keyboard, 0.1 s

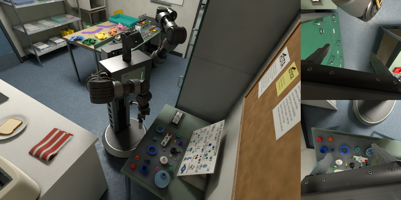R 17 802 630, 0 100 0, 12 0 99, 110. L 183 501 1212, 7 99 14, -74 -4 67, 110. Base. Camera 1807, 6 69 72, 100 -9 0

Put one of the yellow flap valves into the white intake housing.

B 2 0 3.2
